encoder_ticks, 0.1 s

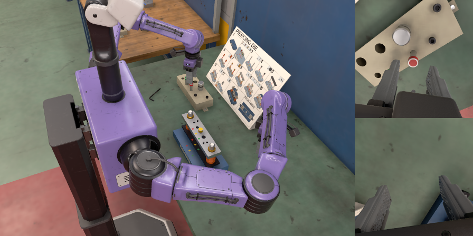R joints 84 36 97 91 -57 -115 -34, 540 -140 153, 0 0 -100, -81 -59 0, 72. L joints 125 70 44 109 -57 -89 16, 464 358 124, 0 0 -100, -69 -72 0, 42. Torso joints 812. Base. Camera -37 -735 1077, 26 65 -71, 93 -37 -1
3002,2458,3152,3080,1397,743,1662,72,3471,2848,2549,3292,1399,1035,2230,42,812,0,0,2048

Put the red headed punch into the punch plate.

3002,2458,3152,3080,1397,743,1661,72,3438,2835,2542,3282,1368,1083,2215,42,812,0,0,2048
